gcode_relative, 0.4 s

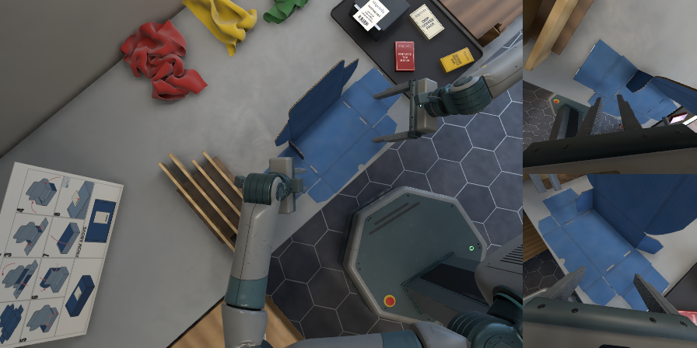R 546 41 803, 29 45 -85, 81 -58 -3, 115. L 511 324 838, -7 -43 -90, 86 -48 17, 35. Base. Camera 492 464 1858, 9 -6 -99, -52 -85 0

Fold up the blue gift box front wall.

T1 G91 G1 X33.7 Y42.8 Z-2.0 A-9.9 B7.5 C-26.1 S114.7
T2 G91 G1 X-51.7 Y-65.7 Z-11.9 A13.2 B-4.5 C-21.0 S35.3
